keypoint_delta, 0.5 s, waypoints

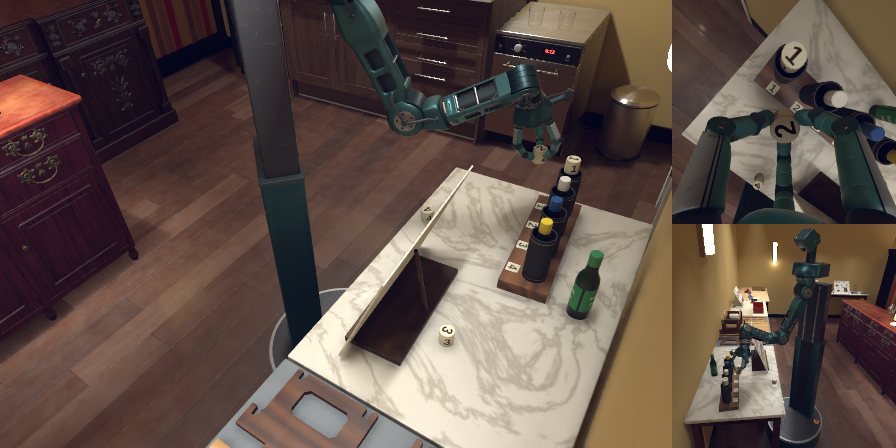R 465 716 1111, 30 95 -3, -34 8 -94, 29, tips 0 -22 152, 20 12 152, -20 12 152. Base. Camera 946, -4 64 77, 100 7 0

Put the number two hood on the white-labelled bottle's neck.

R541474434497501474498498505t500508497i489494496m511494496 B500500500
